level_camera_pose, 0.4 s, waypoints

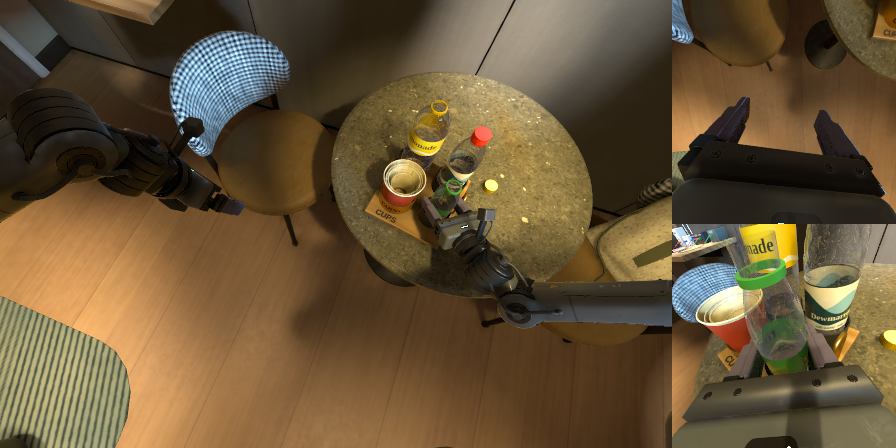R 248 663 320, -26 31 91, 96 0 27, 56. L -234 541 273, 17 95 26, 82 0 -57, 91. Base. Camera 1542, 0 93 36, 100 0 0
R562666330474531591596500527056 L442635318517595526582500443091 B500500500

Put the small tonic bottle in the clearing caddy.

R562667330474531591596500527069
